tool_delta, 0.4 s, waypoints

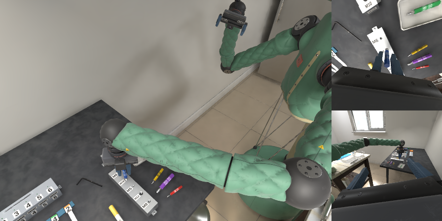R 295 434 1033, -36 7 -93, -92 -22 34, 110. L -154 717 453, 0 100 0, 99 0 13, 22. Camera 798, 0 68 74, 100 1 0

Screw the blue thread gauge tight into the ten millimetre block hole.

R500500500500500500500 L500501499500500471500
